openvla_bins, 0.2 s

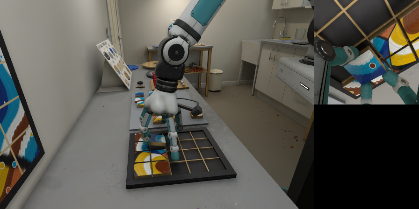R 0 98 549, -16 93 32, -98 -12 -14, 47, tips 0 -31 147, 106 -34 135, 19 26 147, -19 25 147, -106 -34 135. Camera 364, -4 -91 -41

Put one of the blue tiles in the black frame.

128 134 130 129 127 127 53 128 128 128 128 128 128 128 128 128 128 128 128 128 128 128
